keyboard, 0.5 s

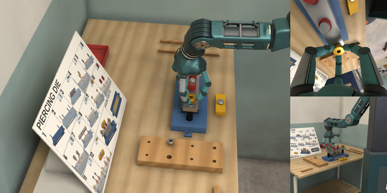R 143 931 1073, 10 98 -16, 50 -19 -84, 26, tips 0 -22 151, 19 11 152, -18 10 152. Base. Camera 1849, 0 66 76, 100 0 0

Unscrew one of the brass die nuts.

> r2 s3 e24 z8 thumb 0 -12 3 index 14 9 5 middle -12 7 5
